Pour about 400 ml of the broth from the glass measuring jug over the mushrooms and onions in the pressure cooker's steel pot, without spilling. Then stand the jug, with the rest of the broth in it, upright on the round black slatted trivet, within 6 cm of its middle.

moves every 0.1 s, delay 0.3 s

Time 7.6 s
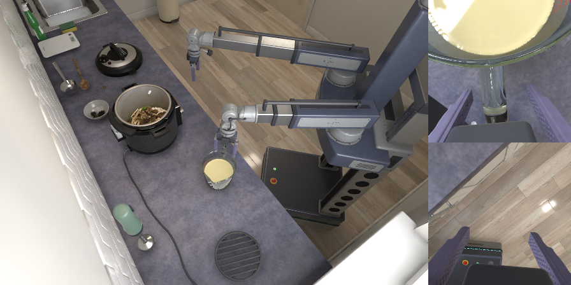C557 R475777541500600500520500598080e499714536 L512775407495598480403500524068e541714421

L498499489
L499499495
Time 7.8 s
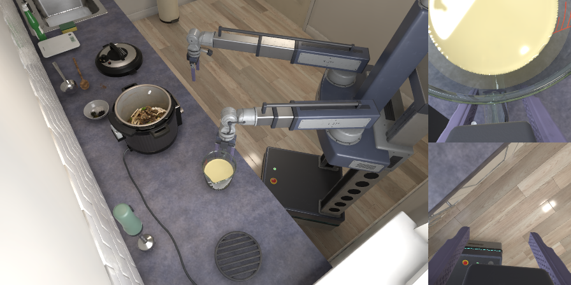C557 R475777541500600500520500598080e499714536 L511776402495598480403500524050e540714417

L500499498
hold
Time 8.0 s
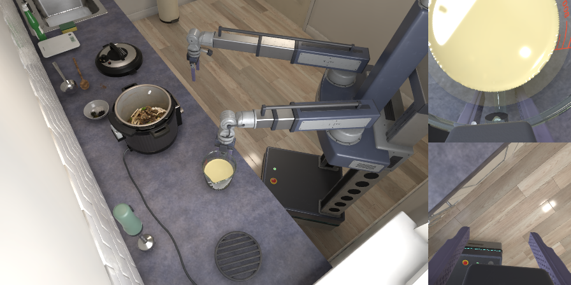C557 R475777541500600500520500598080e499714536 L511776399495598480403500524039e539714414

L501499500500500500460
hold
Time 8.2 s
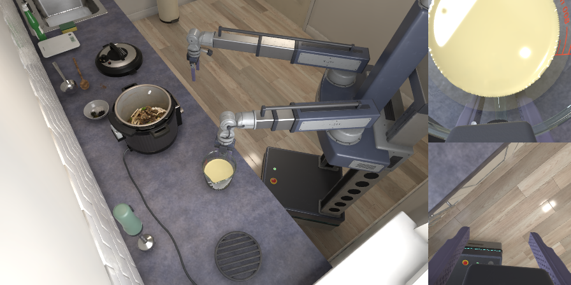C557 R475777541500600500520500598080e499714536 L510776398495598480403500524039e539714413

hold
hold
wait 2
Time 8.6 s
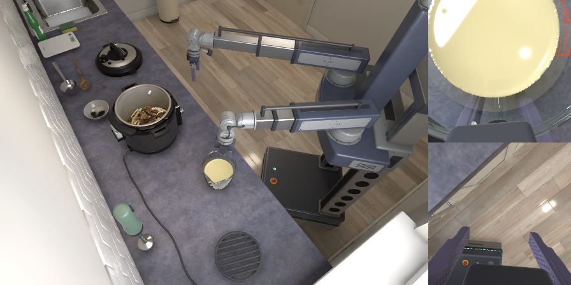C557 R475777541500600500520500598080e499714536 L510776398495598480403500524039e539714413

hold
hold
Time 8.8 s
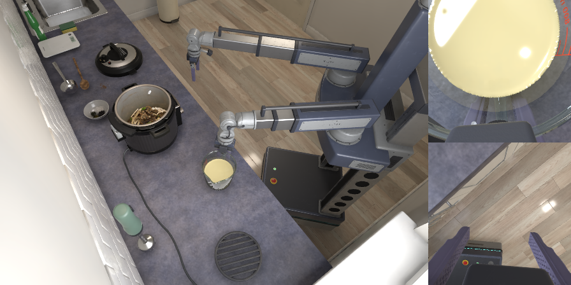C557 R475777541500600500520500598080e499714536 L510776398495598480403500524023e539714413

hold
hold
